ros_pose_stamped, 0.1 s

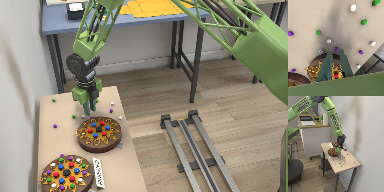R 874 -93 34, 0 0 -100, -28 -96 0, 21. Camera 370 680 839, 27 -73 -63, -94 -34 0
pose: {position: {x: 0.8743, y: -0.0930, z: 0.0339}, orientation: {x: -0.990, y: 0.142, z: -0.001, w: 0.001}}
gripper: {position: 0.0208}

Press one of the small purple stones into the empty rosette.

pose: {position: {x: 0.8734, y: -0.0933, z: 0.0149}, orientation: {x: -0.990, y: 0.142, z: -0.001, w: 0.001}}
